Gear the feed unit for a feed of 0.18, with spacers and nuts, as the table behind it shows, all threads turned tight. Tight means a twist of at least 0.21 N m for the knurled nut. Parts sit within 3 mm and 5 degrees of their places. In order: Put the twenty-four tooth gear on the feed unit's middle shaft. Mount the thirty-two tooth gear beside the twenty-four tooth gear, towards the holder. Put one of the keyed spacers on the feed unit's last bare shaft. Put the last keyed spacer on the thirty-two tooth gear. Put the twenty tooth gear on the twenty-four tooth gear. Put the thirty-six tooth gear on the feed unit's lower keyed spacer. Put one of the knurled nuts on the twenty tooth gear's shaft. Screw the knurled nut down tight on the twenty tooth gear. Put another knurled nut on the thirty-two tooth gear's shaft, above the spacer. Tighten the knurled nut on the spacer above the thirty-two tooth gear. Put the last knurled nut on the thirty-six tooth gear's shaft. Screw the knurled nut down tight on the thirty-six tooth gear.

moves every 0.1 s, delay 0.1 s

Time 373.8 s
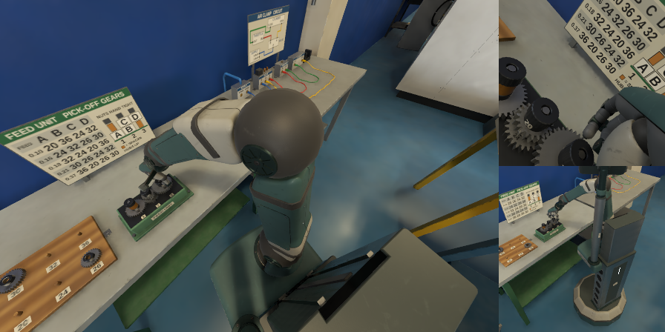C552 R417633332500600500413500550023t515519607i517571607m507544574e508534284

R509500483500497500500t502503498i500501500
R525500486500500500500
R520499501500503501500t499500500
R510500515500505500500
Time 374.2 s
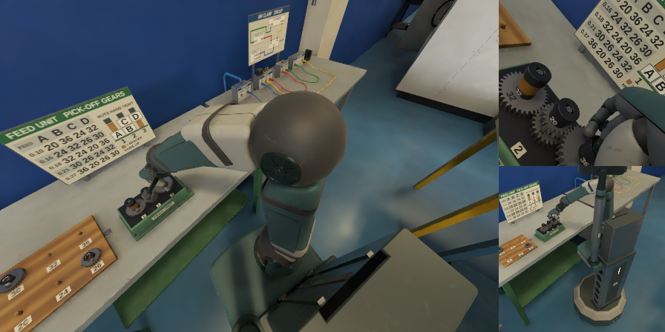C552 R421633326499600500412499547022t518522606i517574608m507544574e513534281

R514501521500506499500
R514501521499506499500i499494499
R494501520i499491498
R476501515500500500500i500492498
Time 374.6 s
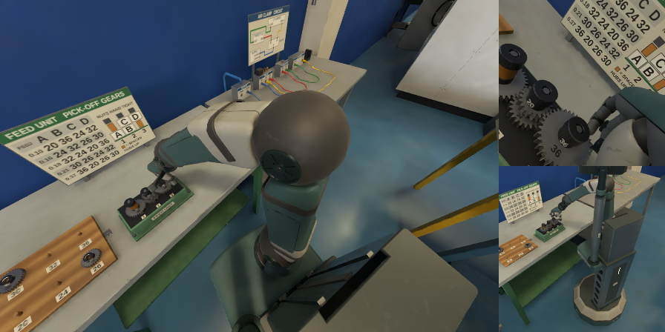C552 R424633334500600500416500554023t516521606i516574608m507544574e514534281

R480501499500497500500i500499499
R490500484500495501500i500501500
R487499481501495501500t505503500
R490500483500496500500t506503499
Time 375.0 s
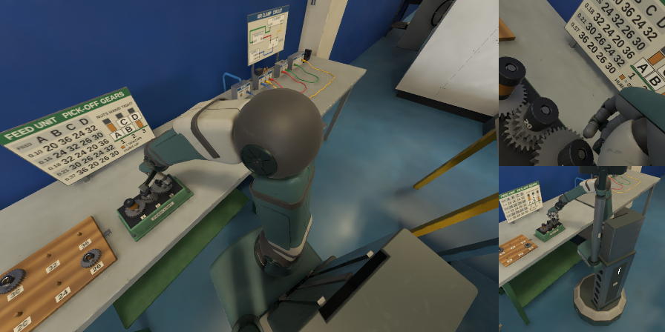C552 R416633332500600500413500549023t513519607i517571607m507544574e508534283

R509500483500497500500
R525500486500500500500t501502499
R520499501500503500500t499500500
R510500516500505500500
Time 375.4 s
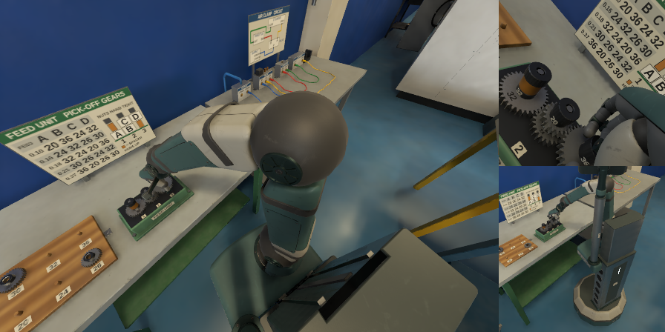C552 R421633326499600501412499547022t518522606i517574608m507544574e513534281

R514501522500506500500t499499500
R517500524499507500500i497501501
R507500527i494500501
R506500507499499501500 B500500500
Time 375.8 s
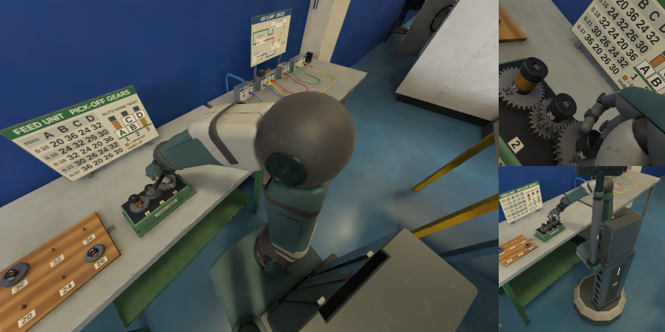C551 R425633332501600502414500551021t517522606i523572607m507544574e519533284

Ri492502502
R512500503i496498500
Ri496490498
Ri498485496
